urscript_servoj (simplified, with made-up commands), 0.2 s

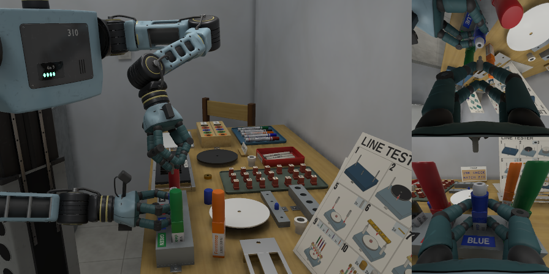R joints -2 32 -56 102 -100 -19 -150, 418 5 82, 77 62 -12, 63 -78 0, 19, tips 19 -18 130, 19 17 131, -19 16 130, -19 -18 130. L joints 93 29 -107 123 53 -67 -11, 433 4 200, 46 -21 -86, 42 91 0, 4, tips 19 9 130, 19 -11 131, -19 -6 128, -19 4 128. Torso joints 774. Base. Camera 865 -627 487, -47 84 -29, 88 48 -2
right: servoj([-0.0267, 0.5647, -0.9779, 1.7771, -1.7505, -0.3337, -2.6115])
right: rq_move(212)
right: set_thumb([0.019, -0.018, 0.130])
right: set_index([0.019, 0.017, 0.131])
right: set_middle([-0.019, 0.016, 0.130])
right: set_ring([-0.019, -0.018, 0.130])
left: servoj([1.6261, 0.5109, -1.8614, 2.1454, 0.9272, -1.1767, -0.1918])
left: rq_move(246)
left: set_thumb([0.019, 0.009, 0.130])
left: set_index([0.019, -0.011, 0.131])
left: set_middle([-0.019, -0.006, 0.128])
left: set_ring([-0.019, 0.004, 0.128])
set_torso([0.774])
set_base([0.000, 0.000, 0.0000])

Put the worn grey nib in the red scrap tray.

right: servoj([-0.0242, 0.5643, -0.9801, 1.7744, -1.7534, -0.3351, -2.6085])
right: rq_move(246)
right: set_thumb([0.019, 0.020, 0.108])
right: set_index([0.019, -0.034, 0.082])
right: set_middle([-0.019, -0.033, 0.076])
right: set_ring([-0.019, 0.033, 0.074])
left: servoj([1.6751, 0.6655, -1.8837, 2.2417, 0.9467, -1.1562, -0.2328])
left: rq_move(255)
left: set_thumb([0.019, -0.014, 0.118])
left: set_index([0.019, 0.023, 0.107])
left: set_middle([-0.019, 0.021, 0.110])
left: set_ring([-0.019, -0.022, 0.110])
